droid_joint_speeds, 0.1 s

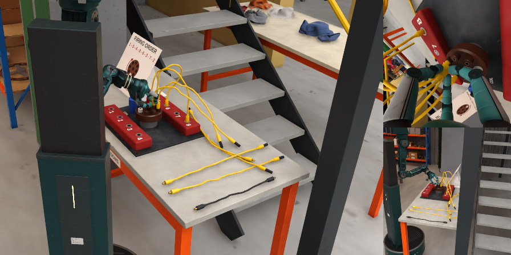R joints 13 -12 118 -63 -80 -73, 372 -225 1006, 44 -49 -75, 41 86 -31, 12, tips 0 -18 152, 10 6 151, -11 6 151. Torso joints 827. Base. Camera -1489 -390 1952, 87 -1 -50, 2 -100 6

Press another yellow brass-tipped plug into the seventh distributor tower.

[-0.05, -0.01, -0.14, -0.12, 0.04, 0.14, 1.00, 0.000, 0.000, 0.000, 0.005, 0.010, 0.005, 0.000, 0.000, 0.000, 0.000, 0.000, 0.000, 0.00]
